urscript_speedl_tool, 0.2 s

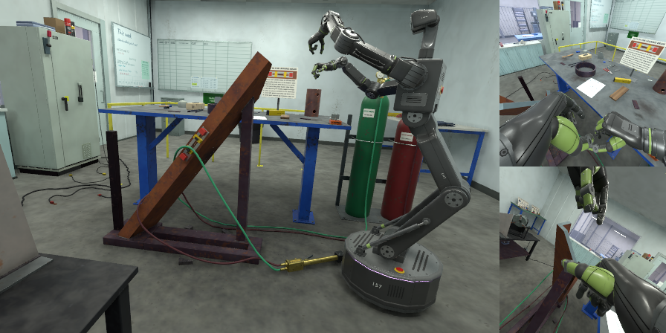R 408 -111 1860, -49 85 -19, -86 -51 -8, 0, tips 77 65 94, 20 37 113, 5 28 81, -7 25 76, -14 21 87. L 396 -259 1797, 32 80 51, 86 -2 -50, 20, tips 15 -22 124, 15 -71 126, 6 -43 74, -10 -40 66, -22 -39 60. Base. Camera 1102, 1 26 97, 100 -5 0

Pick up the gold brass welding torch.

speedl(in_tool([0.014, 0.003, -0.003, 0.00, -0.01, -0.01]), a=5) # right
rq_move(255) # right
set_thumb([0.000, 0.000, 0.000]) # right
set_index([0.000, 0.000, 0.000]) # right
set_middle([0.000, 0.000, 0.000]) # right
set_ring([0.000, 0.000, 0.000]) # right
set_little([0.000, 0.000, 0.000]) # right
speedl(in_tool([-0.006, 0.009, -0.012, 0.01, 0.01, 0.00]), a=5) # left
rq_move(202) # left
set_thumb([0.000, 0.000, 0.000]) # left
set_index([0.000, 0.000, 0.000]) # left
set_middle([0.000, 0.000, 0.000]) # left
set_ring([0.000, 0.000, 0.000]) # left
set_little([0.000, 0.000, 0.000]) # left
set_base([-0.130, 0.129, -0.07])
